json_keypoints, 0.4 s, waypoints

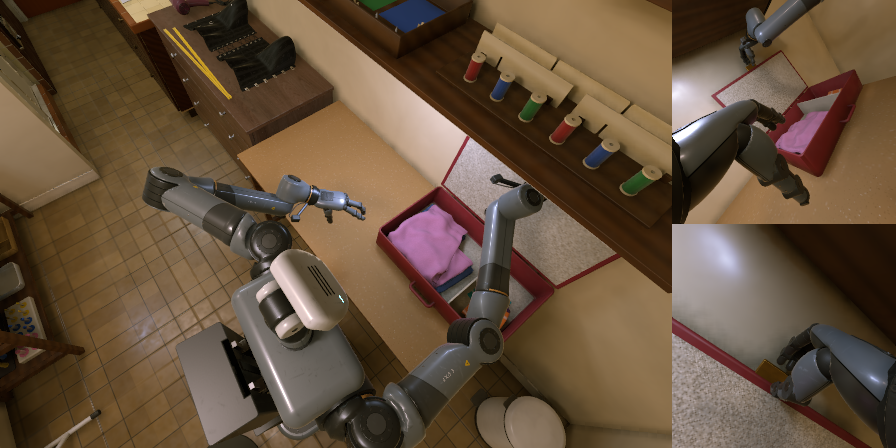R 864 39 484, 69 8 -72, 71 8 70, 28, tips 17 24 124, 25 69 125, 6 69 125, -13 40 66. L 365 314 251, 33 -26 -91, -76 49 -42, 96, tips 17 13 122, 29 -106 123, 6 -107 125, -13 -41 67. Base. Camera 58 -132 1218, 24 40 -88, 86 -51 0
{"right": {"points": [780.9, 28.9, 569.4, 847.1, 36.6, 466.8, 881.2, 40.5, 500.3], "thumb": [16.7, 24.4, 123.7], "index": [25.5, 68.7, 125.1], "middle": [5.6, 69.2, 124.6], "ring": [-13.1, 40.2, 66.5]}, "left": {"points": [325.0, 345.3, 359.9, 320.5, 342.1, 226.7, 409.2, 285.5, 275.6], "thumb": [16.6, 12.8, 121.9], "index": [29.1, -106.2, 123.4], "middle": [5.6, -107.2, 124.6], "ring": [-13.1, -40.5, 66.7]}, "base": [0.0, 0.0, 0.000]}

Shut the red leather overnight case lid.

{"right": {"points": [787.2, 29.8, 569.0, 851.9, 36.7, 465.3, 886.4, 40.9, 498.2], "thumb": [16.8, 24.4, 123.7], "index": [25.1, 68.8, 125.1], "middle": [5.6, 68.6, 124.6], "ring": [-13.1, 40.1, 66.4]}, "left": {"points": [325.0, 345.5, 359.7, 320.7, 342.3, 226.5, 409.3, 285.7, 275.5], "thumb": [16.7, 12.9, 122.0], "index": [28.6, -106.4, 123.6], "middle": [5.6, -106.7, 124.5], "ring": [-13.2, -40.5, 66.8]}, "base": [-0.2, 0.0, 0.000]}
